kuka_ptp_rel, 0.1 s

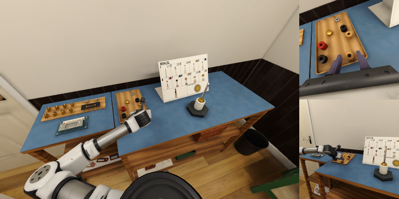R joints -93 72 102 134 155 75 -69, 696 187 58, 68 28 -68, 39 -92 1, 44. Torso joints 686. Base. Head 13 44. Camera 250 19 632, 70 16 -69, 23 -97 0

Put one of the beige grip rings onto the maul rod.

PTP_REL {A1 0.28, A2 -0.24, A3 0.36, A4 -0.70, A5 0.76, A6 -0.39, A7 0.05}
